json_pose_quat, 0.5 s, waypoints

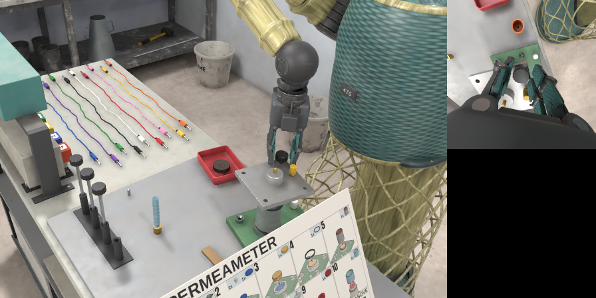R 493 113 213, 1 0 -100, -82 57 -1, 37. Base. Camera 1047 772 840, -41 -69 -59, -87 49 4
{"arm": {"position": [0.493, 0.113, 0.213], "rotation": [0.003, -0.462, 0.887, -0.004], "gripper": 0.037}, "base": [0.000, 0.000, 0.000]}

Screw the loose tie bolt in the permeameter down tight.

{"arm": {"rotation": [0.002, -0.849, 0.529, -0.004]}}
